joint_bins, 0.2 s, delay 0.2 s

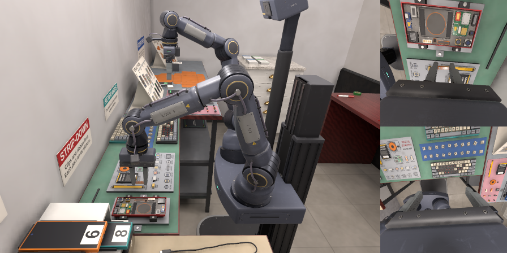R joints -12 11 16 63 -23 114 20, 395 -206 325, 0 0 -100, 0 -100 0, 110. L joints -27 27 -30 91 -8 65 93, 483 220 58, 0 0 -100, 100 -1 0, 29. Torso joints 373. Base. Camera 355 907 604, -5 -90 -44, -100 4 3

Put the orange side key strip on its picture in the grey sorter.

128 128 128 128 128 128 128 255 114 142 133 118 133 131 147 56 128 128 128 128
